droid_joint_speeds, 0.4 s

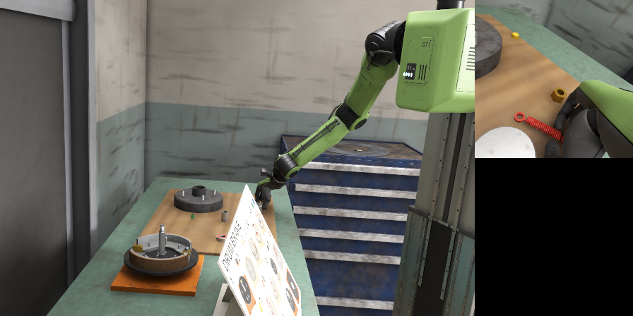R joints -28 43 75 -50 121, 212 -580 826, 17 -3 -98, -14 -99 0, 9, tips 18 30 106, 18 64 108, 6 43 74, -10 40 66. Torso joints 896. Base. Camera 994 829 1380, -42 -88 -22, -91 42 6

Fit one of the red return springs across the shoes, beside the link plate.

[-0.01, 0.00, 0.01, 0.00, 0.00, 0.98, 0.001, 0.012, 0.000, 0.001, -0.016, 0.000, 0.000, 0.000, 0.000, 0.000, 0.000, 0.000, 0.000, 0.000, 0.000, 0.000]
